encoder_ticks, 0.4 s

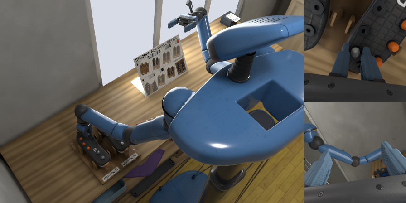R joints 17 47 80 117 -110 148, 565 -167 1445, -26 96 13, 93 29 -24, 94. L joints 26 30 63 0 -93 -2, 557 446 933, -1 0 -100, -40 92 0, 25. Torso joints 809. Base. Camera -356 683 2388, 49 -38 -79, -57 -82 4
2240,2587,2956,3375,795,3735,94,2341,2386,2769,2048,986,2022,25,809,0,0,2048

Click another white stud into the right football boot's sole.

2240,2587,2956,3376,795,3736,94,2339,2381,2807,2047,952,2024,25,809,0,0,2048
